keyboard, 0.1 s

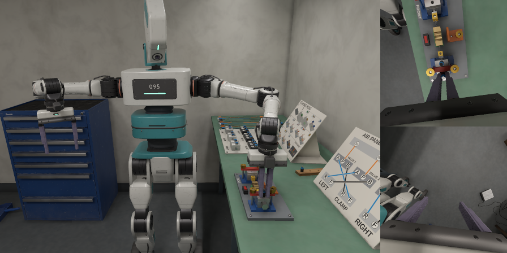R -540 393 1009, 0 100 0, -91 0 -42, 100. L 265 517 843, 0 100 0, 100 0 -3, 13. Base. Camera 602, 0 29 96, 100 2 0

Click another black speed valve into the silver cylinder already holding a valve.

L> f4 s1 x13
